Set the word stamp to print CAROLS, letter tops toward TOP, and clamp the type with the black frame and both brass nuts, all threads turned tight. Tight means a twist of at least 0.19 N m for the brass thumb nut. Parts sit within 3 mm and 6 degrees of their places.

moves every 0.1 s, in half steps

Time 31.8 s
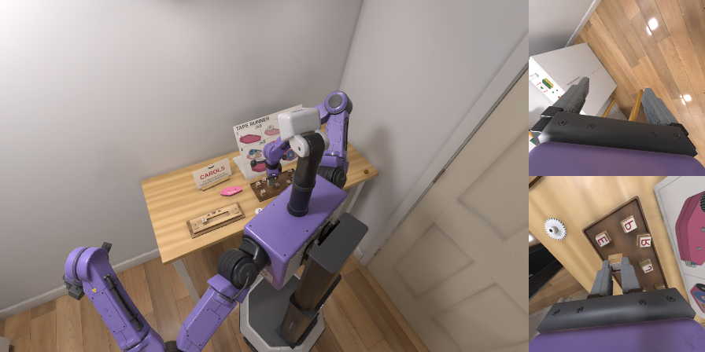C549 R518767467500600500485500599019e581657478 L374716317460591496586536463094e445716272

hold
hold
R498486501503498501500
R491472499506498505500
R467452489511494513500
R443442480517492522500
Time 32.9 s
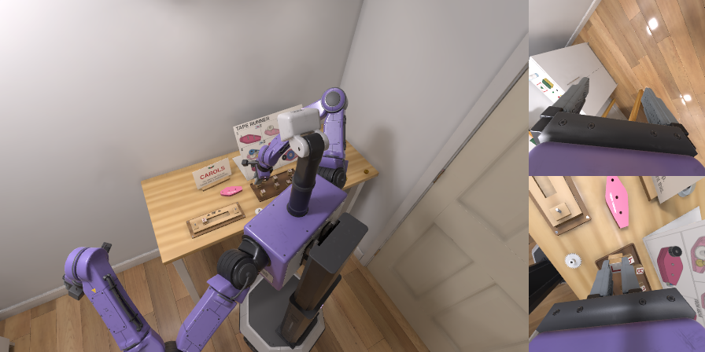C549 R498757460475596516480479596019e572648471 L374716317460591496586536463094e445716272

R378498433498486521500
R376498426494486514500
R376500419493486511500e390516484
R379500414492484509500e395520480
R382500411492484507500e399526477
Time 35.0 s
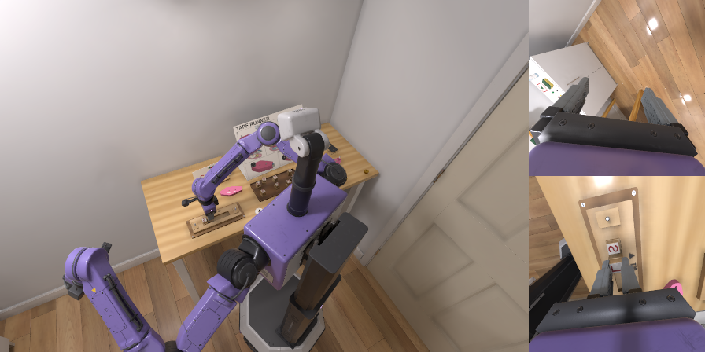C549 R447772420500600500456500590019e512676454 L374716317460591496586536463094e445715272

hold
hold
R499504498
R497510499
R497516499
R497518499
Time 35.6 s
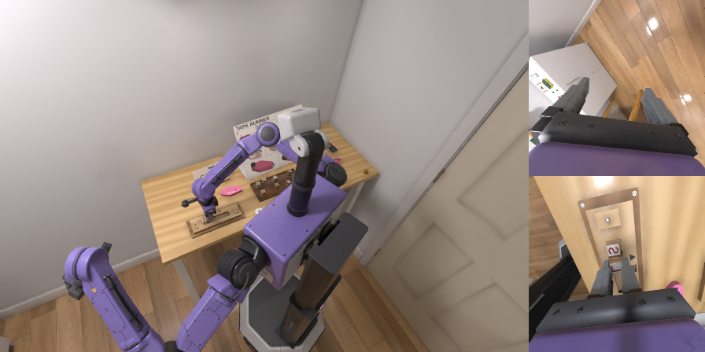C549 R447774419500600500456500590019e511677454 L374716317460591496586536463094e445715272

R497518499
R496516499
R496514499
R497512499
hold
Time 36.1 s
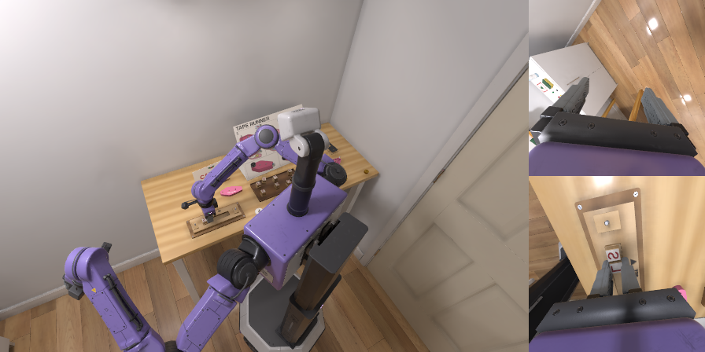C549 R446777419500600500456500590019e510679453 L374716317460591496586536463094e445715272

hold
hold
R500500500500500500510
R500500500500500500509
hold
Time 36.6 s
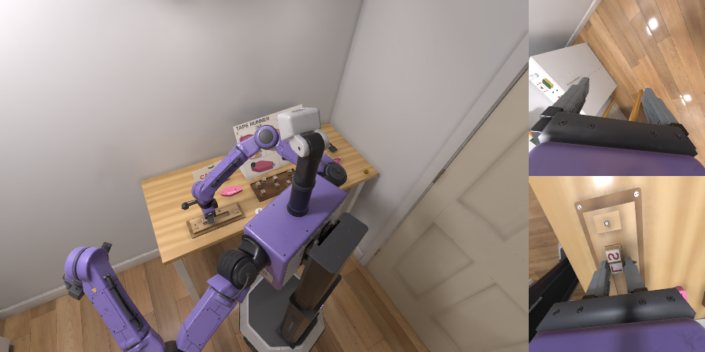C549 R446777419500600500456500590028e510679453 L374716317460591496586536463094e445715272

R500500500
R500498500
R500484500
R501466502501502502500
R505436509500512506500
R515416520500524513504
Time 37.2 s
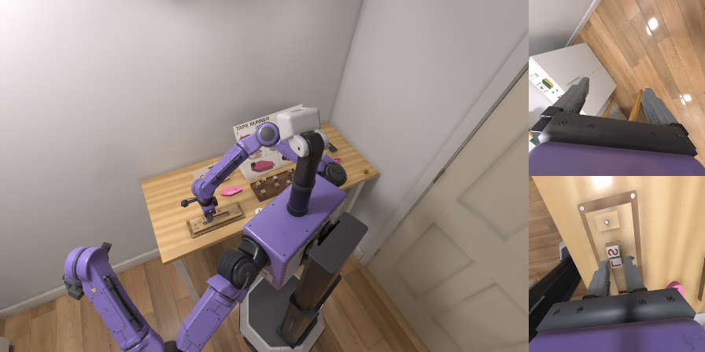C549 R447771420498600500459499591028e511676453 L374716317460591496586536463094e445715272

R533414544499536517500
R553428567499544517500
R570454589499548517500
R580474603498550515500e598438553
R590490608497550511500
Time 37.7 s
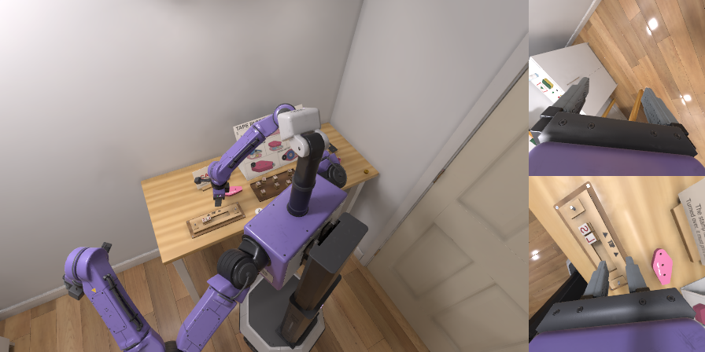C549 R458760435486599502488496599032e527660461 L374716317460591496586536463094e445715272

R597496608499552509500
R604500604497552505500
R609500600498552501500
R614500596497552499500
R617500593497552497500
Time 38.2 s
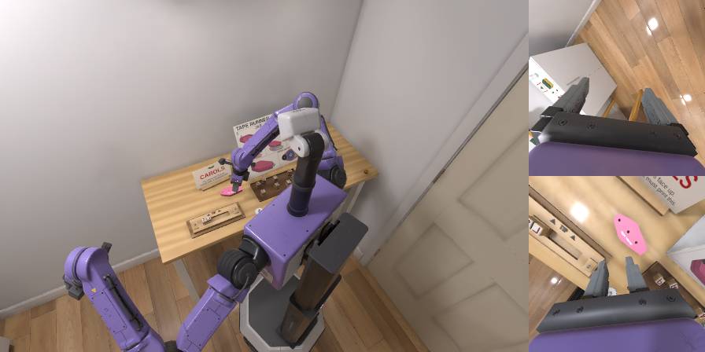C549 R479759455484599506524498597032e547651469 L374716317460591496586536463094e445716272

R621502590497554499500
R625502584497554497500
R630502579499554498500e606482502
R632502572499552496500e608484496
R634502565496552495500e608490491
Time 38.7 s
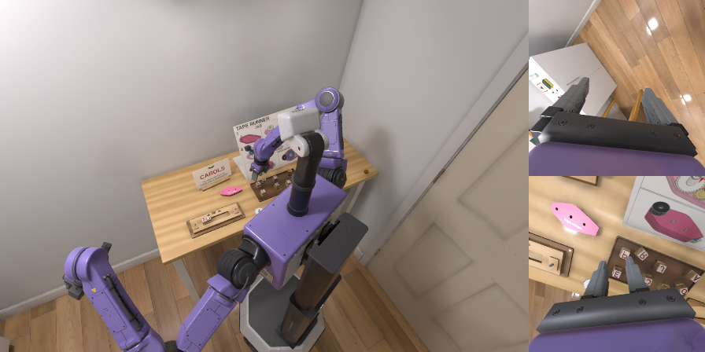C549 R503760471487599509557500582032e568647470 L374716317460591496586536463094e445715272

R636502558493552492500e604494484
R638500551492552488500e603496480
R636502545490550488500e594496473
R624504534490544488500e551472455
R609504527491538490500e479438427
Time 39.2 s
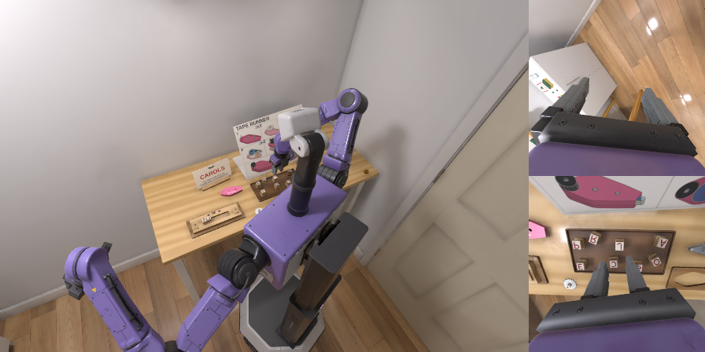C549 R529760480495600505581501559032e589646466 L374716317460591496586536463094e445716272

R598504524493534492500e432424417
R597512528494538494500e436442436
R601526529494542495500
R587540525494538495500
R562544516497532497500
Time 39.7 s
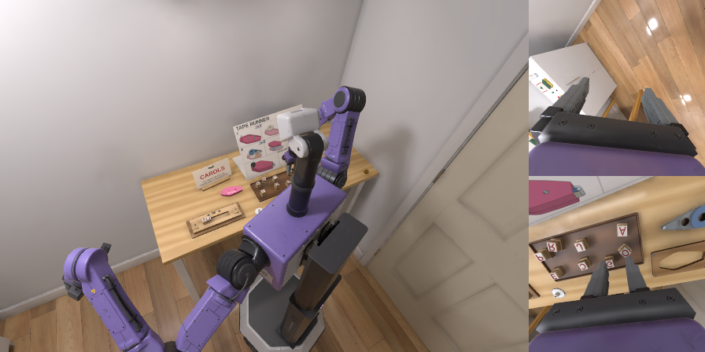C549 R548764485499600500593501536032e581637456 L374716317460591496586536463094e445716272

R532536509497554497500
R511518503499592498500
R502506499499626498500
R499500498502640499500
R500500500500612500500
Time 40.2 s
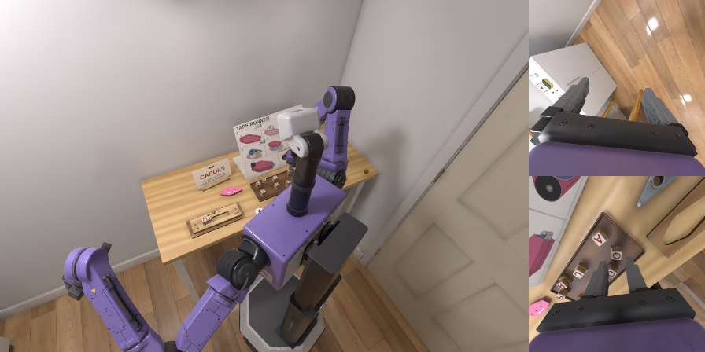C549 R550768485500600500595500468032e572637457 L374716317460591496586536463094e445716272

R501500502500568500500
hold
hold
hold
hold
hold
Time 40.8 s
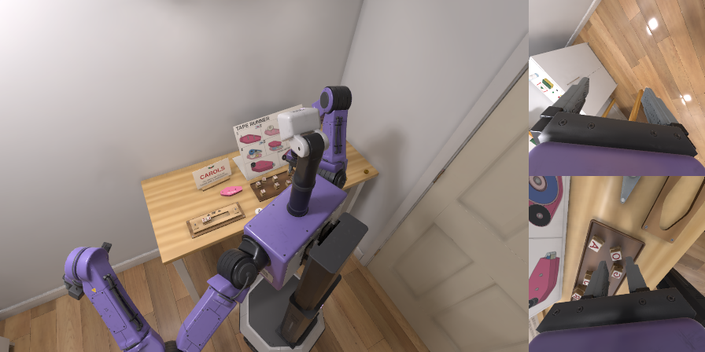C549 R550768485500600500586500450032e569636456 L374716317460591496586536463094e445716272

R502514506
R505530509
R505546509
R504554507
R501550504
